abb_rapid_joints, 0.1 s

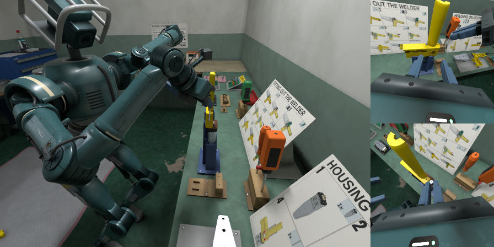R joints 80 29 -48 91 -97 83 -4, 552 -54 316, 35 61 -72, 87 -49 0, 8. L joints 122 29 -96 132 -123 83 99, 438 35 316, 85 -16 -50, -18 -98 0, 44. Torso joints 306. Base. Camera 651 -580 552, -27 82 -50, 95 30 -3
T_ROB_R: MoveAbsJ [80.0,29.2,-47.7,91.1,-96.5,83.0,-4.4], vmax, fine, tool0;
T_ROB_R: g_MoveTo 7.9;
T_ROB_L: MoveAbsJ [122.0,29.1,-96.4,132.2,-123.3,83.2,98.7], vmax, fine, tool0;
T_ROB_L: g_MoveTo 43.9;
Set_torso [306.3];
Set_base [0.0,0.0,0.0];

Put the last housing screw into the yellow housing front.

T_ROB_R: MoveAbsJ [83.9,25.2,-47.0,86.0,-92.8,85.5,-8.2], vmax, fine, tool0;
T_ROB_R: g_MoveTo 0.3;
Set_base [-0.1,0.1,0.0];
